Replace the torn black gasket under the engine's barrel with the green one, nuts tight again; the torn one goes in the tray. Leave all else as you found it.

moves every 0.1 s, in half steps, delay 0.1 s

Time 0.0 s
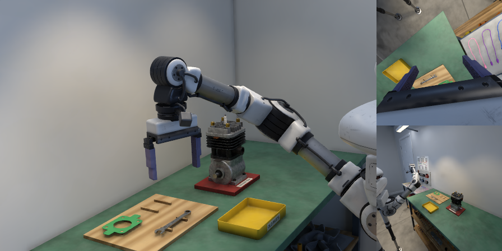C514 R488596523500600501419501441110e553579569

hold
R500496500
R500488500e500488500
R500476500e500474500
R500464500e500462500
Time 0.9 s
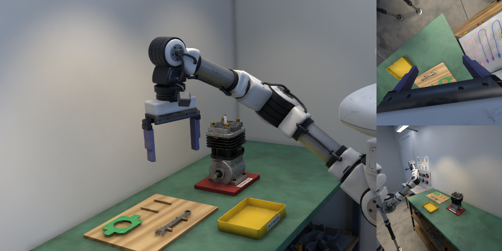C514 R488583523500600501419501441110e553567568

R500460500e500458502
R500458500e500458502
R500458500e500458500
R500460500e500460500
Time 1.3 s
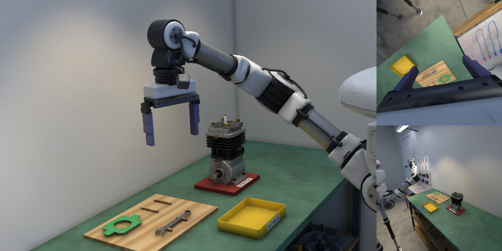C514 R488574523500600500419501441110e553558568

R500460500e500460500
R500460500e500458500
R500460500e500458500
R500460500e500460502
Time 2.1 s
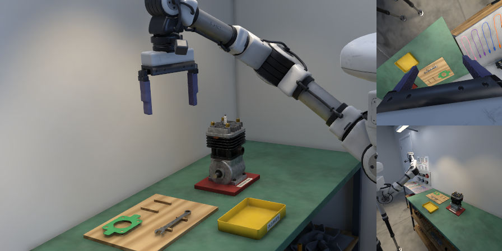C514 R488556523500600500419501441110e553541568

R500474500e501466508
R500486500e501478506
hold
R500498500
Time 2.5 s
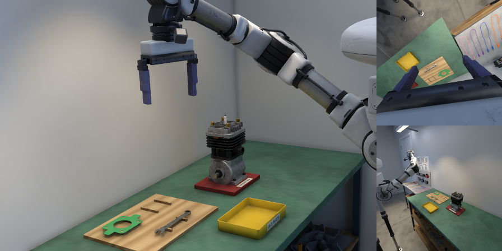C514 R488553523500600501419501441110e553536569

hold
hold
hold
B501498503
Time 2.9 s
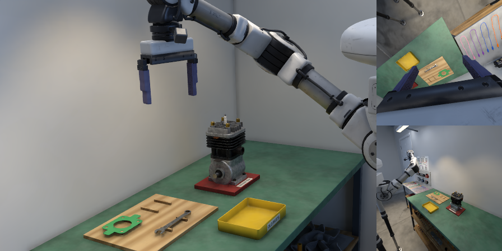C514 R488553523500600500419501441110e553536569

R500500500 B504493510
B509485521
B515477532
B519470542
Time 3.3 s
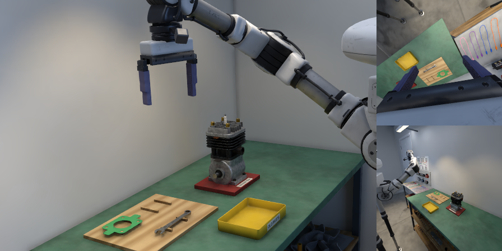C514 R488553520500600501423501436110e550536570

B522466549
B524463553
B525462554
B525463554
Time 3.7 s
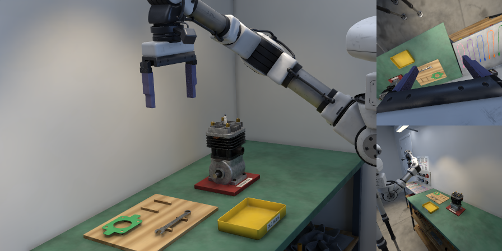C514 R489553513500600501433501425110e543536571

B523465551
B520469545
B517474537
B512481527
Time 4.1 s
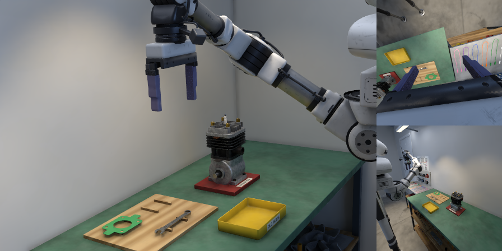C514 R491553506500600501444501417110e537536571

B507489516
hold
hold
hold
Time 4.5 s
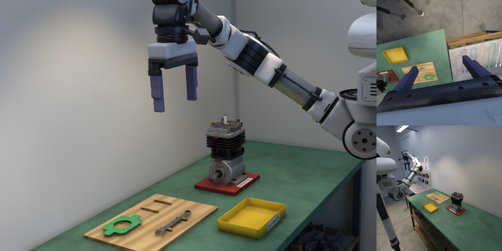C514 R491553505500600501446501416110e535536571

hold
hold
R503502516500512500460
R509506535500530500460
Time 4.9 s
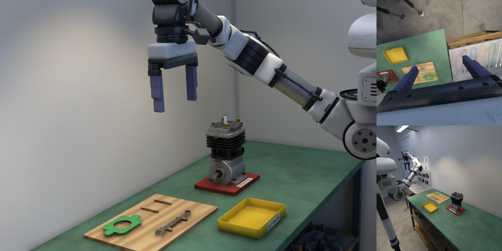C514 R491553506500600501444501417110e536536572

R518512569500554500460
R524518596500576500500
R528520616500590498500
R530520622500596498460e563504605
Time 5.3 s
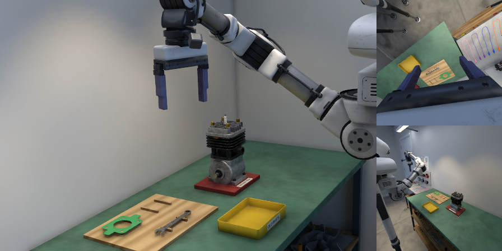C514 R496556524500600500411500455081e545534590

R532520622500600498460e559522601
R530522622500600500466e570518592
R531522624500598500500e587504583
R531520624500598498500e581516575
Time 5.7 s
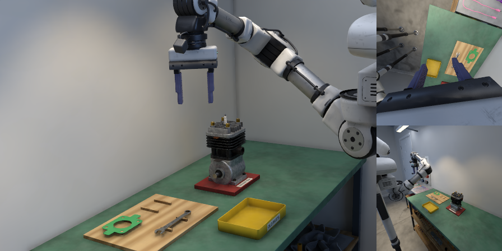C514 R503561551500600500403500526047e561537611

R530520622500600498500e580520568
R528522622500600498500e591510557
R531520624502598500500
R533520624502598500500
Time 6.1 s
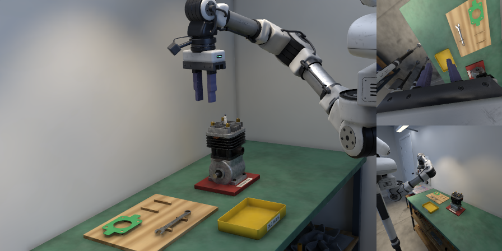C514 R509565577500600500445500584036e580539623

R530520622500598500500e581516535
R528522622500598498500e571524532
R529524624500598498500e574512520
R531522624502600500500
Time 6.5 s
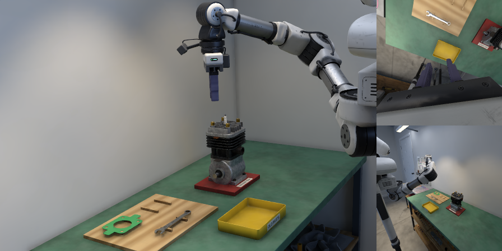C514 R516570603500600499515501599036e597542629

R532518622502600500500e567498504
R530518622500598500500e549518512
R529522624500598500500e539520511
R529524624500598500500
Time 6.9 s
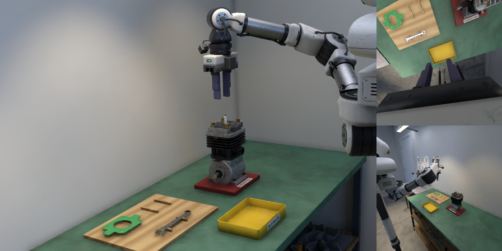C514 R523574629500600499577501564036e609544631

R531520624500598500500
R531520624502598500500
R531520624502598500500
R531520624500598500500e497522512
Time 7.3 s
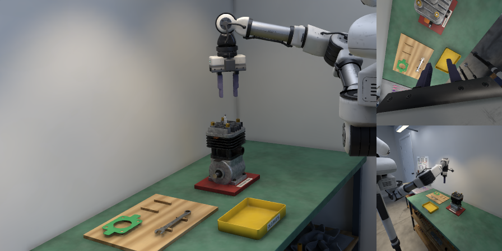C514 R530579655500600500600500496036e614543630

R529520624500598500500e487530517
R528524622500598500500e477522514
R528520616502594500500e471514510
R525518606502586500500e463514509
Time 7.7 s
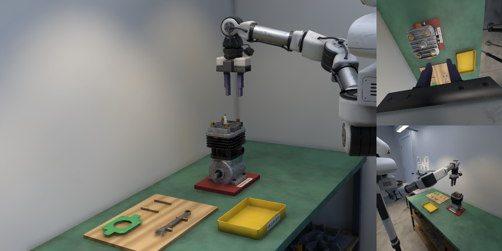C514 R537583681500600500573500432036e610548633

R517514581500564500500
R510510551500540500500
R502504524502520500500
hold
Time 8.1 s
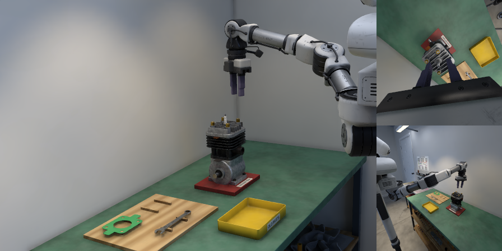C514 R540586693500600500545500411036e604550634

hold
hold
hold
hold
R500516500500498500488
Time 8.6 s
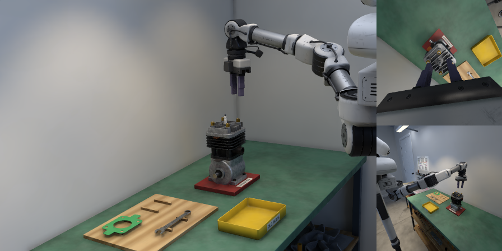C514 R540586693500600500545500411036e604550634

R500538500
R500566502
R498582502500498500500
R498586500
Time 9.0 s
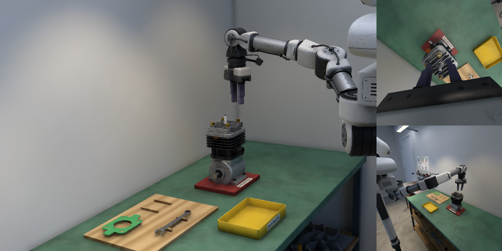C514 R540598694500600500546500411024e607555636

R498576500
R500554500
R500532500
hold
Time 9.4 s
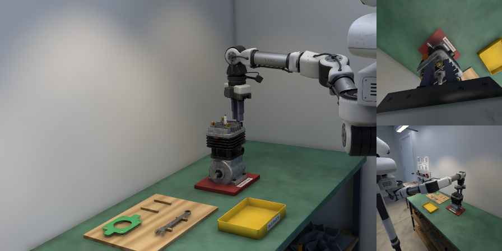C514 R539610694500600500547500412024e610560638

R500504500
hold
R500500500500500500476
hold
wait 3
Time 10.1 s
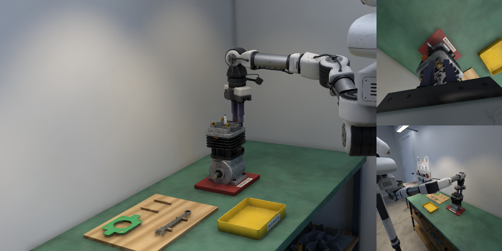C514 R539611694500600500547500412017e610561638

R500500500
hold
hold
R500500500500490500500
R500500500500476500500
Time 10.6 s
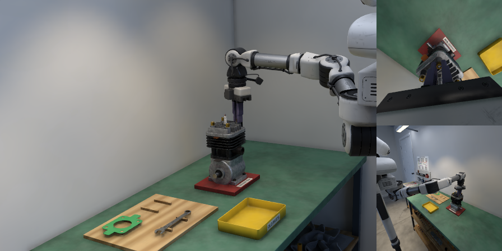C514 R539611694500600500549500413012e610561638

R500500500500466500500
R500500500500462500500
R500500500500470500500
R500500500500484500500
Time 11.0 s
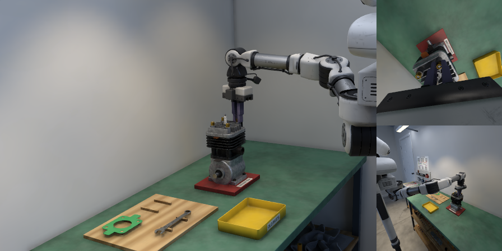C514 R539611694500600500568500427012e610561638

hold
hold
R500500500500452500500
R500500500502402500500
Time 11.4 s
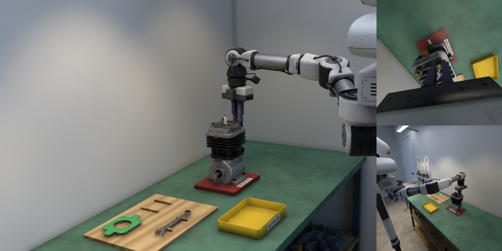C514 R539611694500600500578500438012e610562638

R500500500502380500500
R500500500502380500500
R500500500500380500500
R500500500500378500500
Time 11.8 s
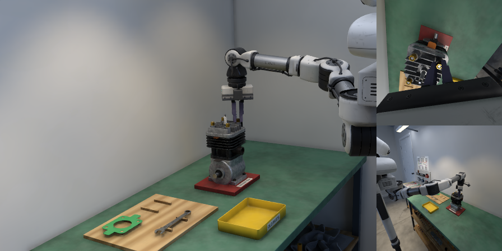C514 R539611694500600500598500520012e610564639

R500500500502378500500
R502500500502380500500
R502500500500380500500
R502500500500378500500
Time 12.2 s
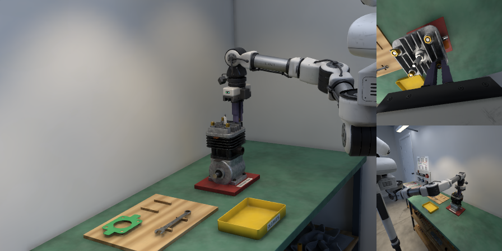C514 R539610694500600500547500588012e610566639

R502500500502378500500
R502500500502380500500
R502500500500380500500
R502500500500378500500
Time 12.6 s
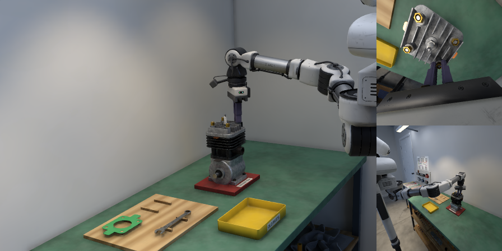C514 R539610693500600500461500592012e610568640

R502500500502378500500
R502500502502380500500
R502500502502380500500
R502500502502380500500
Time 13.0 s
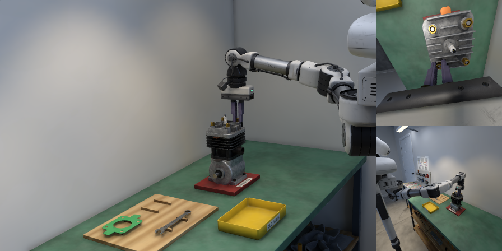C514 R539610693500600500404500528012e610569640

R500500502502378500500
R500500502502386500510
R500500502502428500508
hold
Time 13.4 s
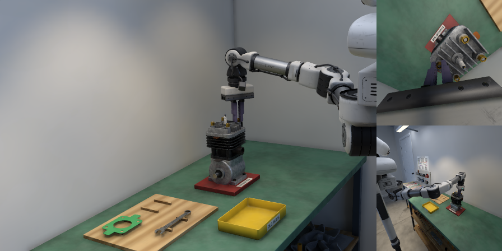C514 R539610693500600500410500456012e610570640

R500500502502496500500
hold
hold
R500498500500508500500
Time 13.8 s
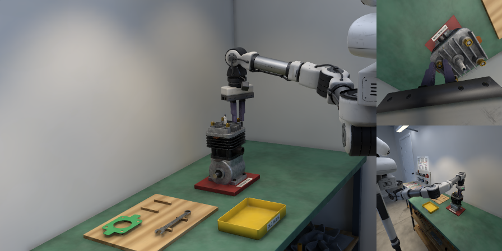C514 R539610694500600500411500454020e610570640

R500500500500548500500
R500500500498592500500
R500500498498616500500
R500500498500620500500
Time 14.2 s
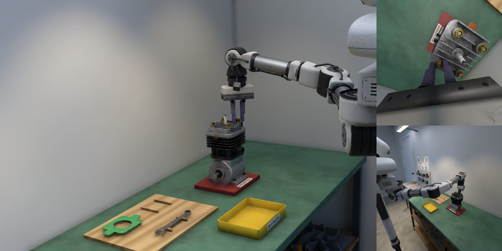C514 R539610694500600500400500508020e610569640

R500500500500620500500
R500500500500620500500
R500500500500620500500
R500500500500618502500
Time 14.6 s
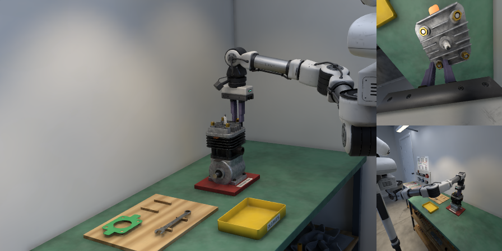C514 R539610693501600500442500581020e610567640

R500500500500618502500
R500500500498620500500
R500500500498620500500
R500500500500620500500e500498500
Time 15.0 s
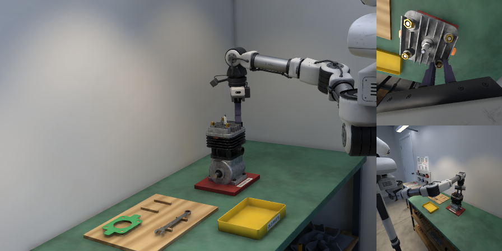C514 R539610693500600500525500597020e610566639

R500500500500620500500
R500500500500620500500
R500500500500620500500
R500500500500618500500
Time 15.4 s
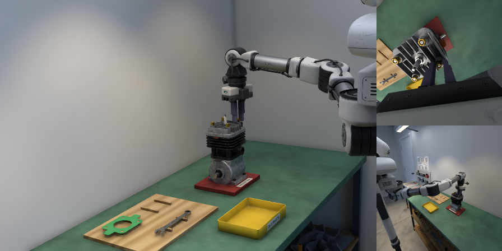C514 R539610694501600500590499543020e610565639

R500500500498618502500
R500500500498620502500
R500500500500620500500
R500500500500620498500
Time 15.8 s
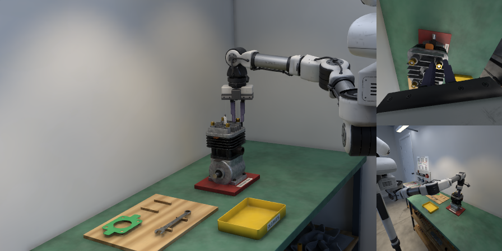C514 R539610694500600500591500459020e610562638

R500500500498620500500
R500500500498620500500
R500500500500620500500
R500500500500610500480
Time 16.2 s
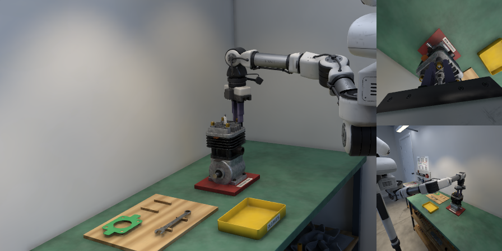C514 R539610694500600500526500404020e610559638

R500500500500570500500
R500498500500528500500
hold
R500500500
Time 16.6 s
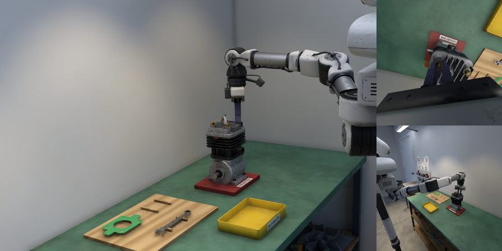C514 R539610693501600500495500400012e609558637

hold
R500500500500492500500
R500500500500450500500
R500500500500406500500
R500500500500386500500
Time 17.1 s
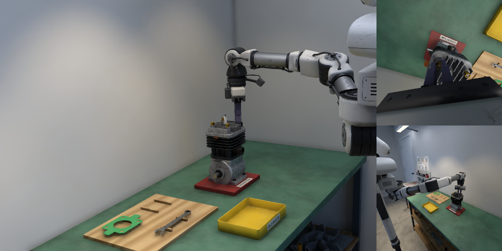C514 R539610694500600500519500402012e610559638

R500500500500382500500
R500500500500380500500
R500500500500380500500
R500500500502380500500
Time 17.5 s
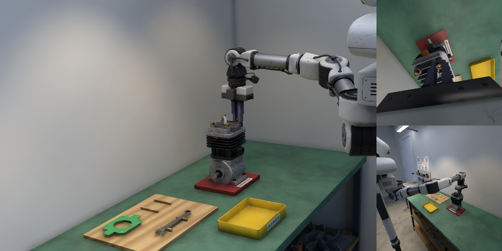C514 R539610694500600500587500451012e610562638

R500500500502380500500
R500500500502382500500
R500500500500382500500
R500500500500380500500
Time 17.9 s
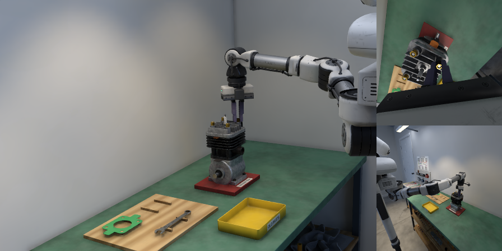C514 R539610694500600500594500535012e610564639

R502500500500380500500
R502500500500380500500
R502500500502380500500
R502500500502380500500
